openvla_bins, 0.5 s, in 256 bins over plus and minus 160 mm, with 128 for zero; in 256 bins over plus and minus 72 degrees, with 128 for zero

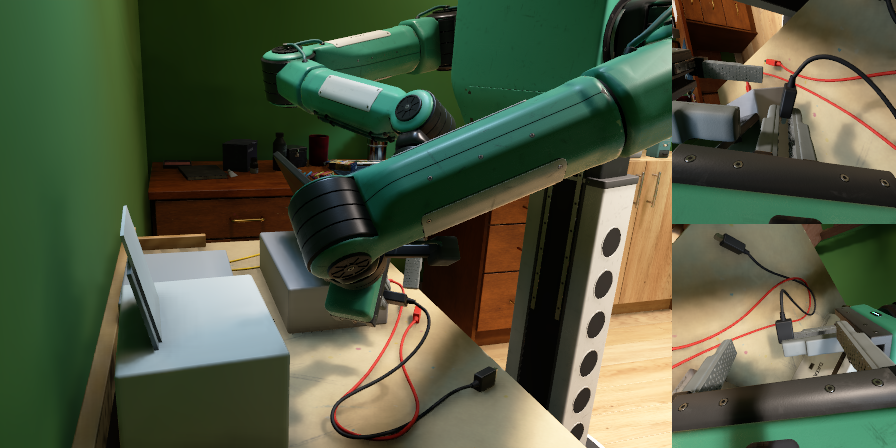R 86 51 692, -16 92 -37, -24 -40 -88, 110. L 53 86 679, 26 40 88, -24 91 -34, 11. Camera 372, 4 -96 -28

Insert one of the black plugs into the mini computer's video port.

124 152 118 128 129 127 255 128 128 128 128 128 128 0
